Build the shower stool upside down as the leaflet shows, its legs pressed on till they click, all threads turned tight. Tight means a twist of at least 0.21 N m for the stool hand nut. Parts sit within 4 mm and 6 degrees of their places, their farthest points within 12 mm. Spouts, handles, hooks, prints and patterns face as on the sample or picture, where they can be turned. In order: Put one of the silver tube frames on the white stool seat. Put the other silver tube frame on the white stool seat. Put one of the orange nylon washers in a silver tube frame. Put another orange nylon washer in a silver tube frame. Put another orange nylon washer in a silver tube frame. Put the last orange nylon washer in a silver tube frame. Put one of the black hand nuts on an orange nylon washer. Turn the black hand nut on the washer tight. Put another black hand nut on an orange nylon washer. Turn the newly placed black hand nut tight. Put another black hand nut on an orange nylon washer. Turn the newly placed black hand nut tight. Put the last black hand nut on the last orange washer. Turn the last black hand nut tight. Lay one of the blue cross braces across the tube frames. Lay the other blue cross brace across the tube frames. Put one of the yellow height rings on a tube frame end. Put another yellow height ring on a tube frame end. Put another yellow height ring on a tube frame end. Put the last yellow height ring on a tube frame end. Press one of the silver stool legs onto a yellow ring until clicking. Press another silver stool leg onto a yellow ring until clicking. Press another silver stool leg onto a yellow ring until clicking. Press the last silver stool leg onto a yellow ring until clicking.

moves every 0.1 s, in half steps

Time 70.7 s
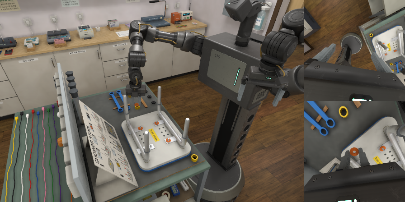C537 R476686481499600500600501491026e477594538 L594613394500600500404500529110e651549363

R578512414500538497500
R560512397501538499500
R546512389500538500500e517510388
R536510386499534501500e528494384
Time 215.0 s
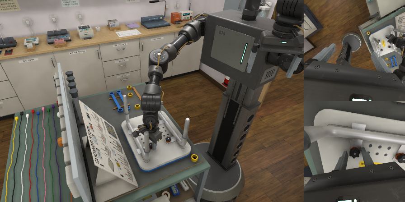C537 R495707420500600500426500567041e505611473 L594583394500600500404500529110e651518363

R499500501500540500500
R501500499500588500500
R501500499500610500500
R501500499500622500492
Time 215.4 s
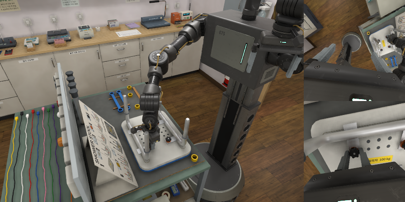C537 R495707420500600500462500593030e506613474 L594583394500600500404500529110e651518363

R501500499500624500500
R500500500500624500500
R500500500500622500500
R500500500500622500500
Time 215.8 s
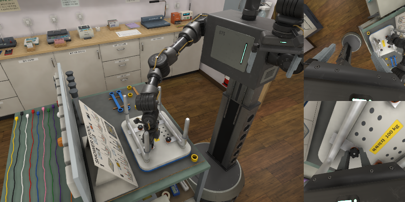C537 R495707420500600500543500590030e507617475 L594583394500600500404500529110e651518363

R500500500500624500500
R500500500500622500500
R500500500500622500500
R501500501499622501500
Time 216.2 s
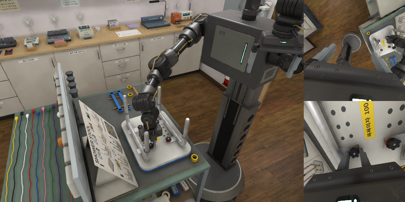C537 R495708420500600500596500528030e508620475 L594583394500600500404500529110e651518363

R501500501499622501500
R503500500500622500500
R503500500500620500500
R501498501500476500500
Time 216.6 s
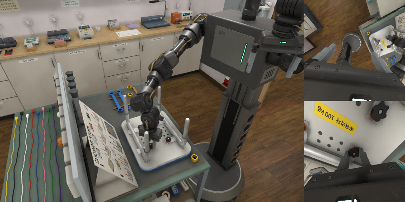C537 R495708420500600500586500449029e509623476 L594583394500600500404500529110e651518363

hold
hold
hold
hold
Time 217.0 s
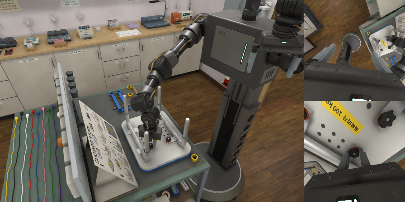C537 R495708420500600500597500477029e508623477 L594583394500600500404500529110e651518363

R501498501500528500500
R501498501500552500500
R501498501500546500500
hold
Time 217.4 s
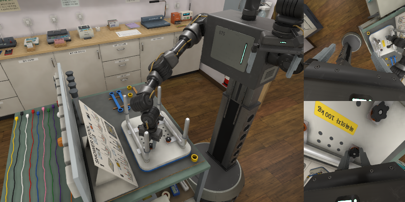C537 R495708420500600500590500456029e508624477 L594583394500600500404500529110e651518363

hold
hold
R501498501500502500512
hold
hold
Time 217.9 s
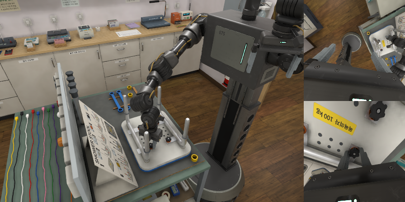C537 R495707420500600500589500454039e508624477 L594583394500600500404500529110e651518363

hold
R500500500
hold
R500488500
R499462501500498500500e483480506
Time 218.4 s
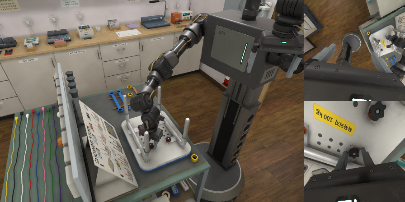C537 R495707420500600500589500454041e508623477 L594583394500600500404500529110e651518363

R492440512499494501493e455452519
R484428537500488500500e429432544
R478432570501482499500e415430568
R473434590501478499500e413428588
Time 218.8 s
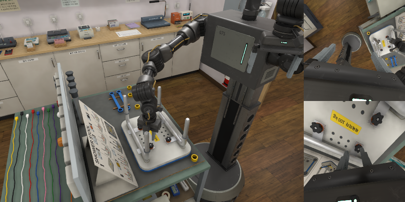C537 R493694426499600499592501460034e496613484 L594583394500600500404500529110e651518363

R470436600501476499500e418422596
R468436604501476499500e428414597
R467440603501476499500e441410595
R465444605501476499500e451408594
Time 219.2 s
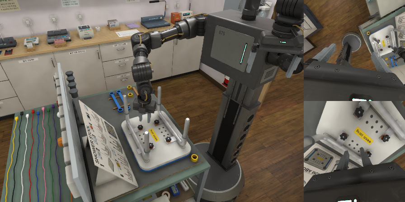C537 R486682446499600499597501475034e482596503 L594583394500600500404500529110e651518363

R465450605501476499500e462404593
R461456609501476499500e472408597
R459464609500476497500e481428600
R456474612501476499500e485458607
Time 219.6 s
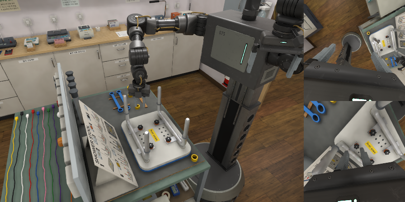C537 R479673467499600500600501492034e476580522 L594583394500600500404500529110e651519363

R452482611501476499500e491476604
R447494609501476499500e495488605
R447504607500476500500e501496599
R446514605500476500500e505504595
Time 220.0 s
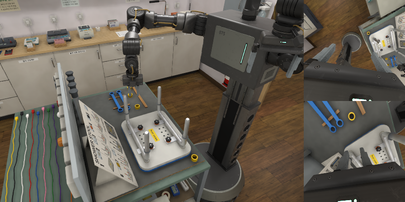C537 R469671488500600500600500508034e475576543 L594583394500600500404500529110e651518363

R444524604500476500500
R443532600500478500500
R443538600501476501500
R443542597501476501500
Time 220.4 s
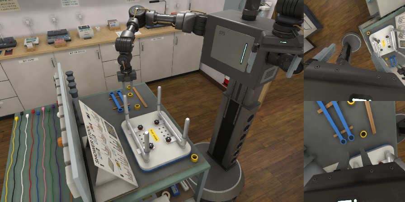C537 R458677509500600500597500524034e477580560 L594583394500600500404500529110e651518363

R445546591500476500500
R451554585500478500500
R463558566500482500500
R479558538500488503500
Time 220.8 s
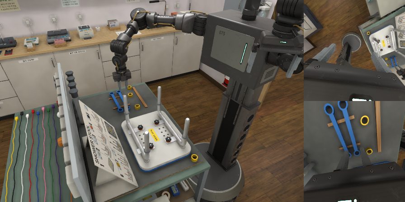C537 R448688526501600500592499538034e479585567 L594583394500600500404500529110e651518363

R491546513500494503500
R499524501
hold
hold
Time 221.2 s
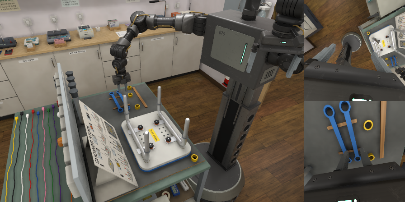C537 R447694527500600500591500541034e479589567 L594583394500600500404500529110e651518363

hold
R500530497
R500560494
R500584494
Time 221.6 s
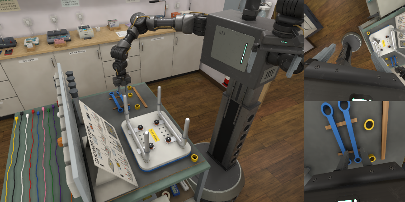C537 R447699527500600500591500541034e478592565 L594583394500600500404500529110e651518363

R500586494
R500574497
R501554499500500500500e499532475
R500528500
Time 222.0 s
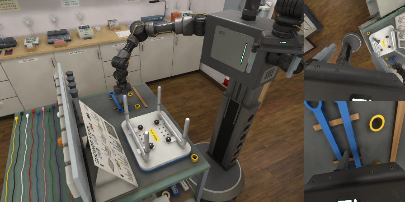C537 R447713526500600500591500541034e478601559 L594583394500600500404500529110e651518363

hold
hold
R501500501500500500466
hold
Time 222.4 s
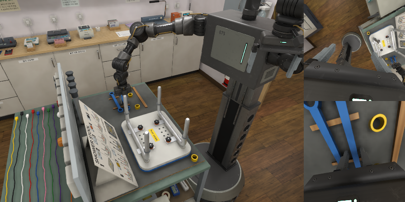C537 R447715526500600500591500541034e478602558 L594583394500600500404500529110e651518363

hold
hold
hold
hold
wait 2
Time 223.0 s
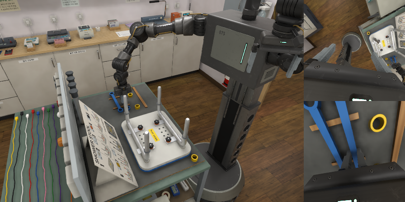C537 R447715526500600500591500541017e478602558 L594583394500600500404500529110e651518363

R500478500500498500500
R501454499500494500500
R505434491500482500500
R515426484500472500500
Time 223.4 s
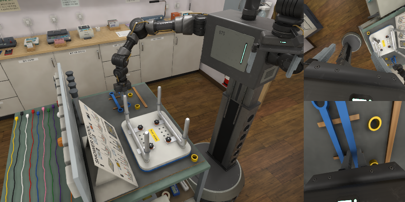C537 R448706525500600500588500548017e478597561 L594583394500600500404500529110e651518363

R522418477500462500500
R526418472500460500500
R529418469500458500500e502454513
R529420469501460499500e500462508
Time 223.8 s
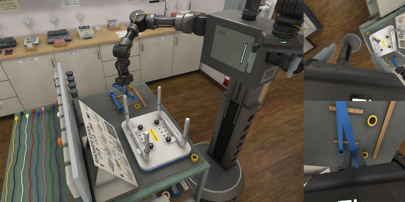C537 R453690520499600500572501570017e478587564 L594583394500600500404500529110e651518363

R530420468501460499500e500456503
R530420468501458499500
R531422464500458500500
R533424465500458500500
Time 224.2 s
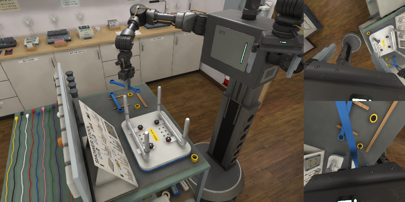C537 R459674513499600500549500587017e478578564 L594583394500600500404500529110e651518363

R534424463500460500500
R535426462501460499500e502444477
R540428458501460499500e503440470
R542432455501458499500
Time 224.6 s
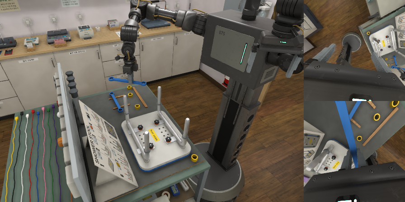C537 R466659505500600500523500597017e479568561 L594583394500600500404500529110e651518363

R546438450500458500500
R548444446499458499500
R552454444499460499500
R554466439501460499500
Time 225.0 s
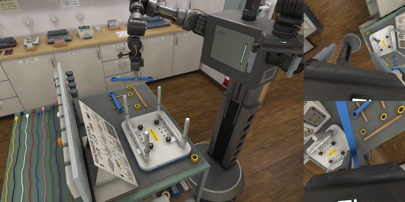C537 R476649495500600500495500600017e479560553 L594583394500600500404500529110e651518363

R560480436501458499500e500472432
R561492434500460500500
R556508440500462500500
R548524449500464500500
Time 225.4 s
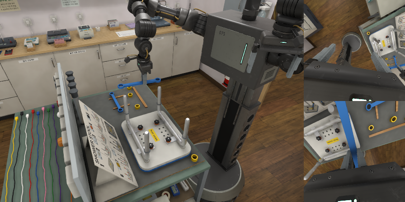C537 R488649482500600501467499595017e479556540 L594583394500600500404500529110e651518363

R529536469499476499500
R511538488499488499500
R500528500
hold
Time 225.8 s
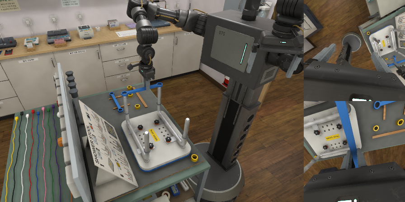C537 R490655479501600500460500591017e478561534 L594583394500600500404500529110e651518363

R500502500
R501500499
hold
hold
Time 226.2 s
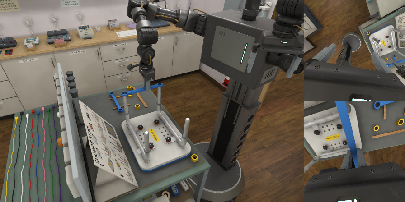C537 R490655479500600500460500592017e478561534 L594583394500600500404500529110e651518363

R499500501
hold
hold
hold
R500504500
